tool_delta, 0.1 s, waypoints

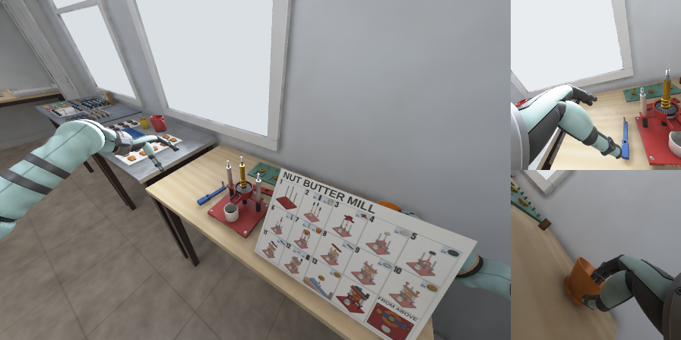R 501 528 366, 4 83 56, 6 -56 83, 26, tips 13 20 104, 20 58 106, 5 59 105. L -287 307 468, 50 86 8, -14 17 -98, 81, tips 13 9 103, 20 -87 105, 5 -88 106. Base. Head 4 32. Camera 1415, 0 61 79, 100 1 0

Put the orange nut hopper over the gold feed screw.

R500500500500500500499t500501500i500498500m500499499 L499500500500500501500t499500500i500498500m500499500 B500500500 E495500
